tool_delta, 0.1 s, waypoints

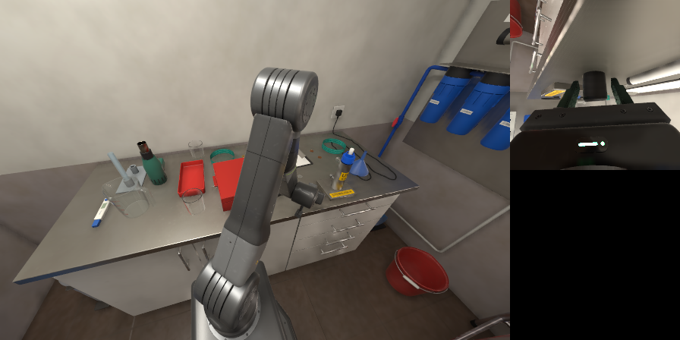R 266 591 541, 41 65 64, -85 1 53, 60. Base. Camera 610, 0 64 77, 100 0 0

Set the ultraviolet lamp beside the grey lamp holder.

R491501484499500501500 B500500500
